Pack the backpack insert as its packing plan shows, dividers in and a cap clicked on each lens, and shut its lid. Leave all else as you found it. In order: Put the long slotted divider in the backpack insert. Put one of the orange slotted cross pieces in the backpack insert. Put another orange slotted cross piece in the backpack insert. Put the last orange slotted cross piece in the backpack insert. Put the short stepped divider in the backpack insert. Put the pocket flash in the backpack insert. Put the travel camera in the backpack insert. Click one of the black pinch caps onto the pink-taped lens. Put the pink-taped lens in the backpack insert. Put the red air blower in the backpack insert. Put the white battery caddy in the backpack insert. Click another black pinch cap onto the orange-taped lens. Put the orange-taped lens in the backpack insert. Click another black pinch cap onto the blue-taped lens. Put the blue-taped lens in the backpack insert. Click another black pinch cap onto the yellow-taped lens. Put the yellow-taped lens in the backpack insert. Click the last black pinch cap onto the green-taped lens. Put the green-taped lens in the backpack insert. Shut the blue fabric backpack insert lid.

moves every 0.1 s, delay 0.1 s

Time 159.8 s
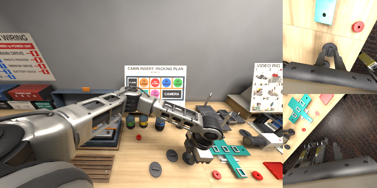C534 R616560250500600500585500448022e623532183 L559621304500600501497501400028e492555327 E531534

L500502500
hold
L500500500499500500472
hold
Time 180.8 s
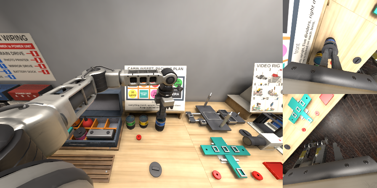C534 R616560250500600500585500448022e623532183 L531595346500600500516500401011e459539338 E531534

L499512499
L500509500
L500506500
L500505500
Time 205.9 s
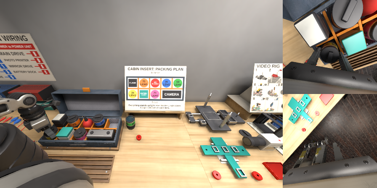C534 R616561250500600500585500448022e623532183 L387610327500600500576500434064e383534258 E531534

hold
hold
hold
L500490500
L500477501
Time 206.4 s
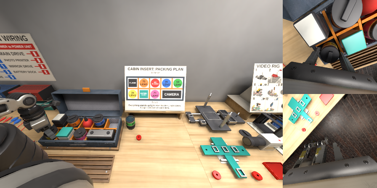C534 R616561250500600500585500448022e623532183 L387609327500600500575500434062e383534257 E531534

Re500501500 L504465501500499500500e501496495
Re500502500 L511459501500498500500e500496496
L524462504500497500500e500495502
Re500500500 L538469506499497500500e499496511
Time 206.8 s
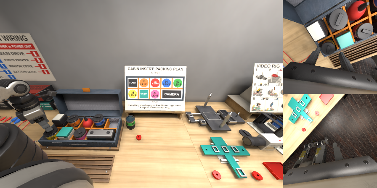C534 R616561250500600500585500448022e623533183 L393593328500600501577501437062e383531256 E531534

L546475508499497500500
L549478508500497500500
L549480508500497500500
L549481508500498499500
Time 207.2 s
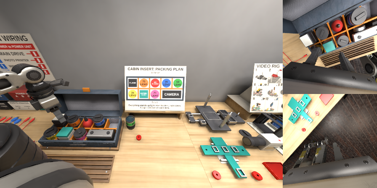C534 R616561250500600500585500448022e623533183 L411583331499600501580501440062e383530263 E531534

L549480509500498499500e503503536
L549480508500497499500e507505542
L549480508499497500500
L549480508499497500500
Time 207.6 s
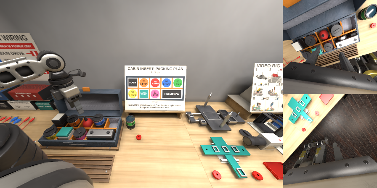C534 R616560250500600500585500448022e623533183 L432574335500600500582501443062e384530279 E531534

L549480508500497499500
L548481508500498499500
L546481508500498500500
L542483507500498500500
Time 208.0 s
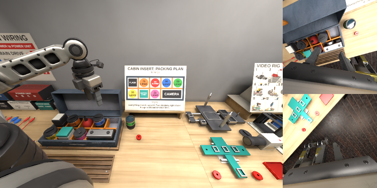C534 R616560250500600500585500448022e623533183 L454565338500600500584500446062e393531301 E531534

L532487506500498499500
L521491504
L511495502
hold
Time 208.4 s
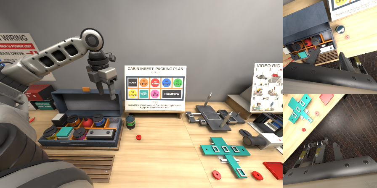C534 R616560250500600500585500448022e623533183 L466560340500600500585500448062e403531315 E531534

hold
hold
B500500502
B500500510
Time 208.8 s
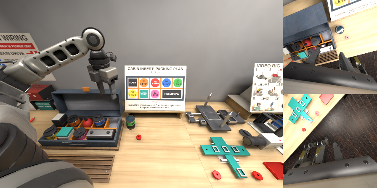C534 R616560250500600500585500448022e623533183 L466560340500600500585500448062e404531316 E531534

B500500522
L499501500500499500500 B500500533
R499500501 B500500543
L499500500 B500500553
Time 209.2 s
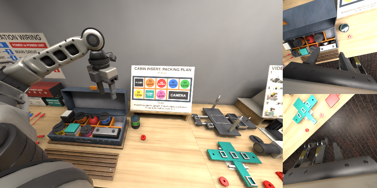C534 R616560250500600500585500448022e623533181 L466560340500600500586500449062e405531317 E531534

R500500501 B500500561
B500500567
B500500572
B500500575
